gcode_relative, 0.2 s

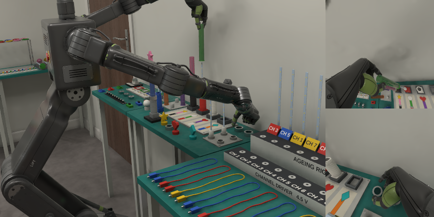R 643 -230 793, -10 55 -83, 99 16 -1, 28, tips 15 17 124, 15 76 125, 7 43 74, -10 40 66, -22 39 60. L 609 35 1169, 0 0 -100, -84 -54 0, 9, tips 16 -30 124, 16 -64 125, 7 -45 63, -10 -42 56, -22 -42 51. Base. Camera -184 -1518 1352, 34 89 -31, 93 -37 -6

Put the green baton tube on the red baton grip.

T1 G91 G1 X0.0 Y0.0 Z0.0 A0.0 B0.0 C0.0 S28.2
T2 G91 G1 X-0.8 Y-0.3 Z-0.1 A0.0 B0.0 C0.0 S0.0
